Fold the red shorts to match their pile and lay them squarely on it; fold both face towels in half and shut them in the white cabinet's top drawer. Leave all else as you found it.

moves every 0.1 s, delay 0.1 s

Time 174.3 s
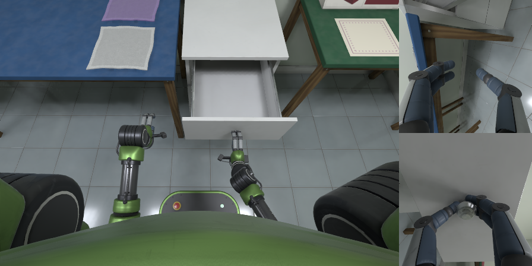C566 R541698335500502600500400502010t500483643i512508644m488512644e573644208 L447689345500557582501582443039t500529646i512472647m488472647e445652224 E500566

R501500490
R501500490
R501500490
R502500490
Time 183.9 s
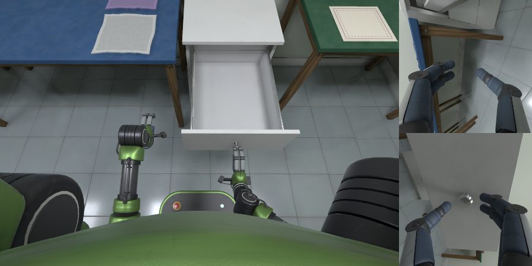C566 R540697312499511599500401511053t500464646i512534646m488534647e602635213 L447688345500557582501582443039t500529646i512472647m488472647e444652224 E500566

R500481500e500481500 L499482499e500481500
R500477500e500477500 L499477499e500477500
R500472500e501474500 L499473499e500474500
R500468500e501471499 L500468500e500473501
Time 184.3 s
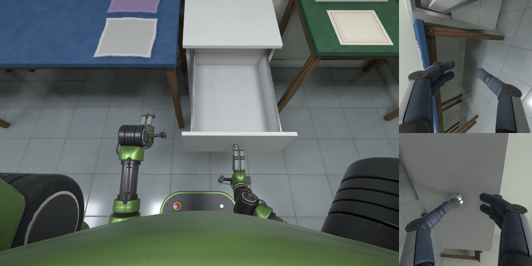C566 R540697312499511599500401511053t500464646i512534646m488534647e602635213 L447688345500557582500582443039t500529646i512472647m488472647e445652224 E500566

R500467500e502471499 L500467500e500472501
R500468500e501471499 L500468500e500472501
R500470499e501472500 L500471500e500472500
R500472499e500472500 L500472500e500472500
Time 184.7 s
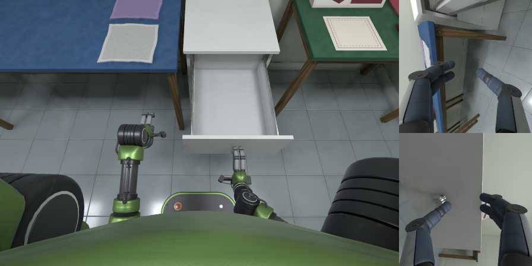C566 R540696312499511599500401511053t500464646i512534646m488534647e602636213 L447687345500557582501582443039t500529646i512472647m488472647e445653224 E500566

R499472500e500472501 L500472500e500472500
R499472500e500472500 L500472499e500472500
R499473500e500473500 L500473499e500472500
R500472500e500472500 L499472499e500473500
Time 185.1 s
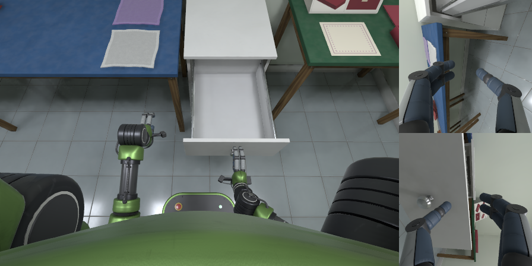C566 R540696312499511599500401511053t500464646i512534646m488534647e603635213 L447687345500557582501582443039t500529646i512472647m488472647e444652224 E500566

R500473500e500472500 L499473500e500472500
R500471500e500471500 L499471500e500472500
R500472499e500472500 L500472500e500471500
R500470499e501471500 L500471500e500472500
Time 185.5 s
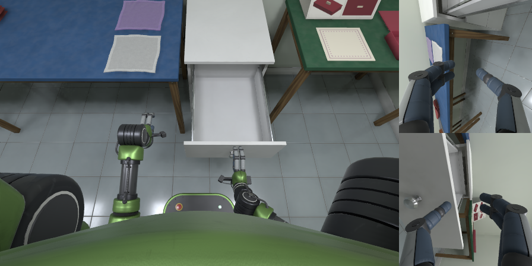C566 R540696312499511599500401511053t500464646i512534646m488534647e603635213 L447687345500557582501582443039t500529646i512472647m488472647e445652224 E500566

R500471499e500472500 L500472499e500472500
R500472500e500472500 L500472499e500472500
R499473500e499473500 L500473499e500472500
R499472500e500473500 L500472500e500472500
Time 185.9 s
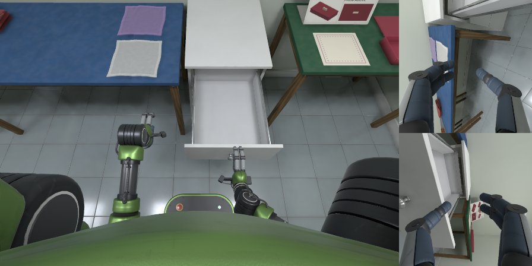C566 R540696312499511599500401511053t500464646i512534646m488534647e603634213 L447687345500557582501582443039t500529646i512472647m488472647e444652224 E500566

R499472500e500473500 L499472500e500472500
R500473500e500472500 L499473500e500472500
R500472500e500472500 L499472500e500472500
R500471500e500472500 L500471500e500472500
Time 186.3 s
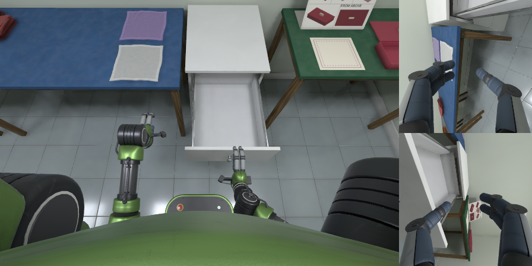C566 R540696312499511599500401511053t500464646i512534646m488534647e603635213 L447687345500557582500582443039t500529646i512472647m488472647e445652224 E500566

R500472499e500472500 L500472500e500472500
R500473499e500472500 L500472499e500472500
R500473499e500472500 L500473499e500472500
R499471500e500472500 L500472499e500472500
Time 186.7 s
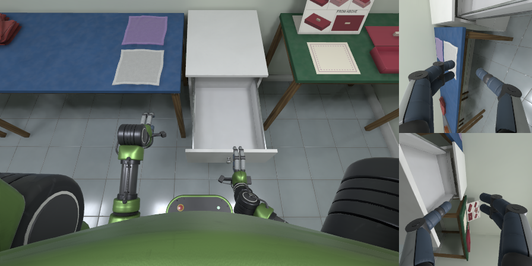C566 R540696312499511599500401511053t500464646i512534646m488534647e603635213 L447687345500557582501582443039t500529646i512472647m488472647e444652224 E500566

R499472500e500472500 L500472500e500472500
R499472500e500472500 L499472500e500472500
R500472500e500472500 L499472500e500472500
R500472500e500472500 L499472500e500472500
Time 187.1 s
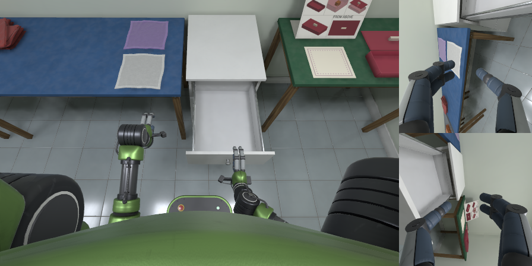C566 R540696312499511599500401511053t500464646i512534646m488534647e603636213 L447687345500557582500582443039t500529646i512472647m488472647e444653224 E500566

R500472499e500472500 L500472499e500472500
R500472499e500472500 L500472499e500472500
R500474499e500473501 L500474499e500472499
R499477500e498474501 L500478500e500472499
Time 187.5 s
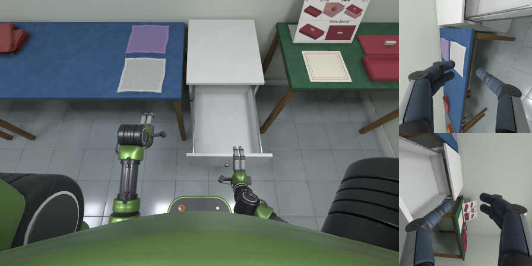C566 R540696312499511599500401511053t500464646i512534646m488534647e603635213 L447687345500557582501582443039t500529646i512472647m488472647e444652224 E500566

R499482500e498479501 L499483500e500477499
R499487500e499485501 L499488500e500483500
L499492500
hold
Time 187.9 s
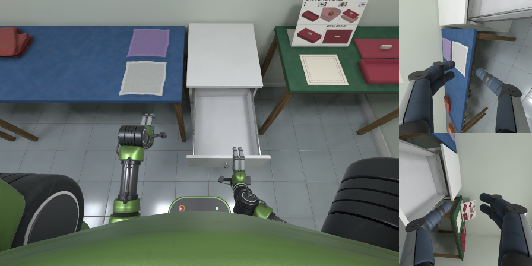C566 R540698312499511599500401511053t500464646i512534646m488534647e602635213 L447689345500557582500582443039t500529646i512472647m488472647e445652224 E500566

hold
hold
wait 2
B502501500
B506504500
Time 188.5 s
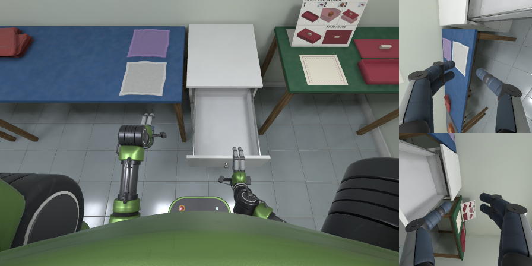C566 R540698312499511599500401511053t500464646i512534646m488534647e602635214 L447689345500557582500582443039t500529646i512472647m488472647e444652224 E500566

B511509500
B517514500
B523518500
B528521500
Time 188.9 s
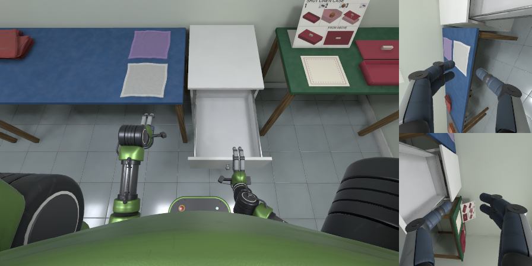C566 R539697313499511599500401511053t500464646i512534646m488534647e600635216 L446688346500557582500582443039t500529646i512472647m488472647e442652227 E500566

B533525500
B538528500
B542532499
B545535499
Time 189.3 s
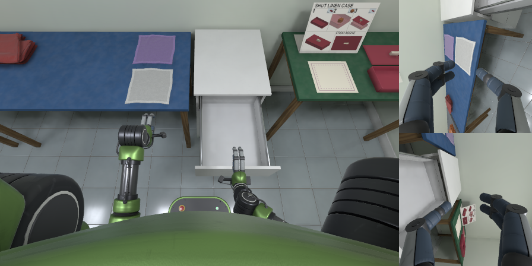C566 R539697313499511599500401511053t500464646i512534646m488534647e602635214 L447688345500557582500582443039t500529646i512472647m488472647e444652225 E500566

B548537500
B551539500
B554541500
B557543500
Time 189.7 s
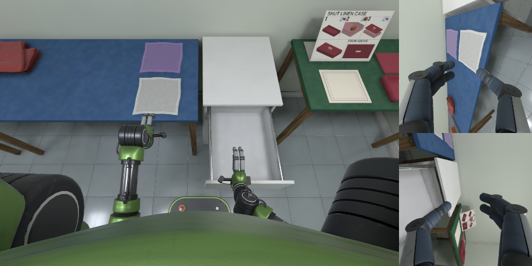C566 R540697312499511599500401511053t500464646i512534646m488534647e600635217 L447688345500557582500582443039t500529646i512472647m488472647e442652228 E500566

B558544500
B559545499
B559546499
B559546500
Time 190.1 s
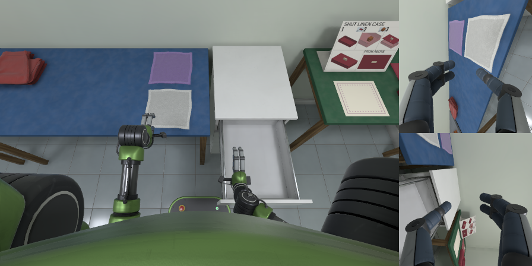C566 R540697312499511599500401511053t500464646i512534646m488534647e599635216 L447689345500557582500582443039t500529646i512472647m488472647e442652227 E500566

B558545500
B557543500
B556542500
B554541500
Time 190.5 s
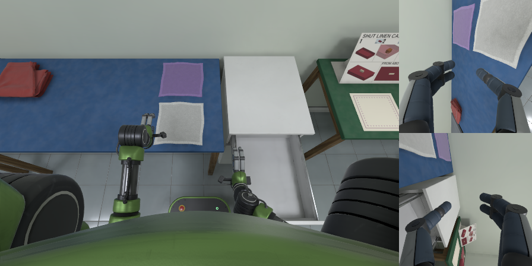C566 R540697312499511599500401511053t500464646i512534646m488534647e600635216 L447689345500557582501582443039t500529646i512472647m488472647e443652227 E500566

B551539500
R500499499 B547536500
B544533500
B540531499
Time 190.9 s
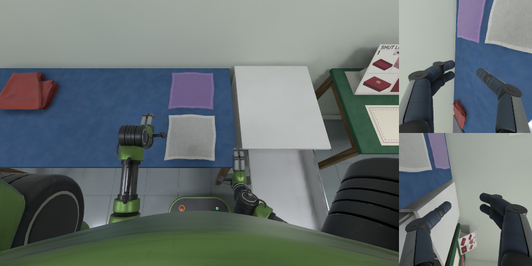C566 R540697312499511599500401511053t500464646i512534646m488534647e601635215 L447689345500558582501582442039t500529646i512472647m488472647e443652225 E500566

B535528499
B530524500
B526519500
B521515500
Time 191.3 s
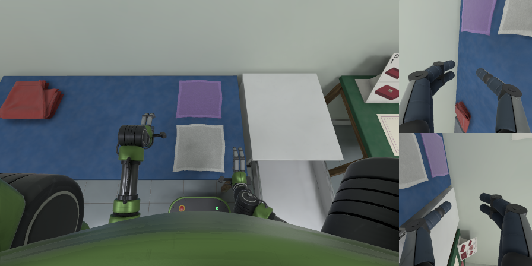C566 R540697312499511599500401511053t500464646i512534646m488534647e603635212 L447689345500558582501582442039t500529646i512472647m488472647e445652223 E500566

B515512500
B510508500
hold
hold
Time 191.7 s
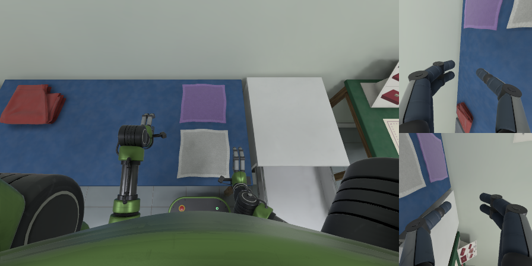C566 R540697312499511599500401511053t500464646i512534646m488534647e603635212 L447689345500558582501582442039t500529646i512472647m488472647e445652223 E500566

hold
hold
hold
hold
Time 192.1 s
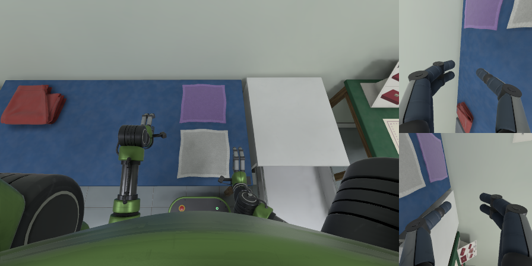C566 R539697313499511599500401511053t500464646i512534646m488534647e602635214 L447688345500557582500582443039t500529646i512472647m488472647e444652225 E500566

hold
hold
hold
hold
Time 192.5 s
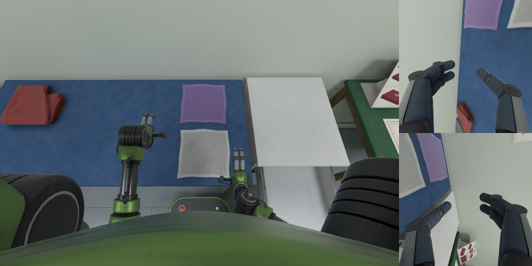C566 R540697312499511599500401511053t500464646i512534646m488534647e602635213 L447689345500557582501582443039t500529646i512472647m488472647e445652224 E500566

R500502501498500500500t500501500i500499500m500499500 L502502499499500500500t500503500i500497500m500497500
R499504504495500500500t500509498i500494499m500493499 L504505499497500500500
R499506507492500500500t500503500i500497500m500497500 L506509499495500500500
R498506509491500500500t500509498i500493499m500493499 L507511498494500500500m500499500
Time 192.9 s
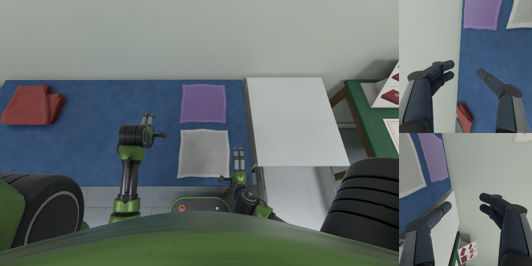C566 R539698313499514599500401514046t500468645i512532646m488532646e599636210 L448689345500559581500581441044t500531646i512470647m488470647e444652225 E500566

R498508511489500500500t500499501i500500501m500500501 L508513498493500500500
R498509512488500500500 L510514498492500500500
R498511513486500500500 L511516498491500500500
R498511513485500500500i500501500m500501500 L512518497490500500500
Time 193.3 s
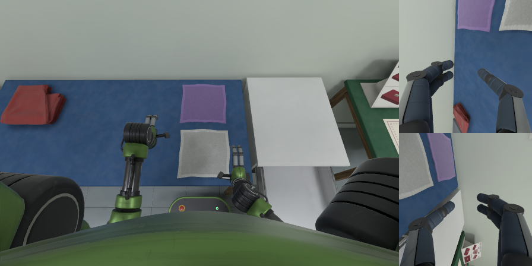C566 R539701317500526597499403526043t500470645i512530647m488530647e589638205 L451694345500565576500576435045t500532646i512470647m488470647e444653229 E500566

R498512514484500500500 L513519497490500500500
R498514515483500500500 L514520497489500500500
R498515515482500500500 L514520497489500500500
R498516515481500500500 L515521497488500500500
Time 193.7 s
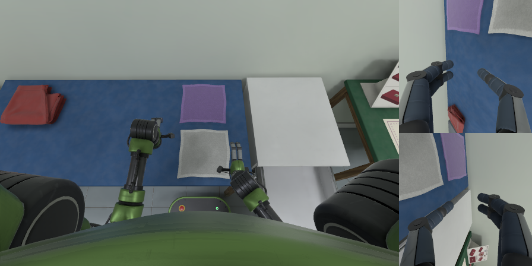C566 R539706321500542591499409542045t500469646i512531647m488531647e577642206 L455700343500573568500568427045t500532646i512470647m488470647e443654234 E500566

R498517514480500500500 L515522496487500500500
R498517514480500501500 L516523496487500500500
R498518513480500501500 L515524496487500500500
R498518511479500500500 L515524495487501500500
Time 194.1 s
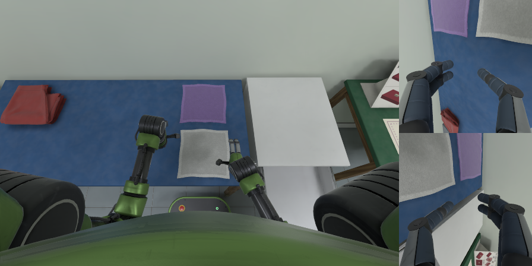C566 R538711325500559581500419559045t500469646i512531647m488531647e570647212 L459707342499581559501559419045t500532646i512470647m488470647e444654239 E500566

R498519510479500500500 L515524495487501500500
R498519508479500500500 L515524495487500500500
R498520508480500500500 L515524495487500500500
R498520507481501500500 L515525494487500500500
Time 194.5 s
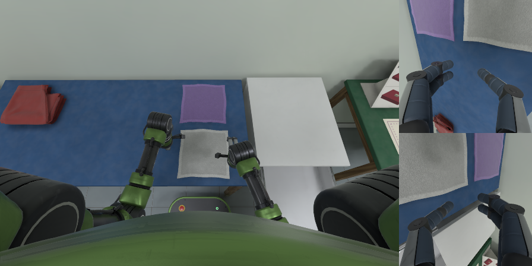C566 R538719328500577563500437577045t500469646i512531647m488531647e562652226 L465716340499589545500545411045t500532646i512470647m488470647e446655248 E500566

R499520506481501500500 L514524494487501500500
R499520506481501500500 L514524494487501499500
R499519506482500500500 L513523494488500500500
R498519505483500500500 L513523493488500500500
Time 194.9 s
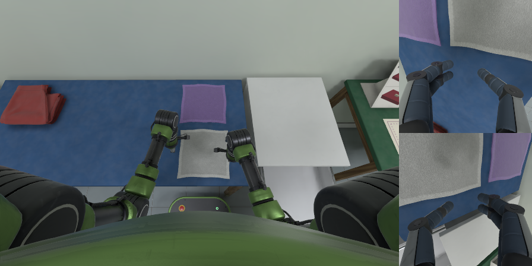C566 R537725330500588548500452588045t500469646i512531647m488531647e558654236 L469723339500594533500533406045t500532646i512470647m488470647e447654254 E500566

R498519504483500500500 L513522494489500500500
R499519504484501500500 L512521494489501500500
R499518504484501500500 L511520494490501500500
R499517503485501500500 L510518494490500500500
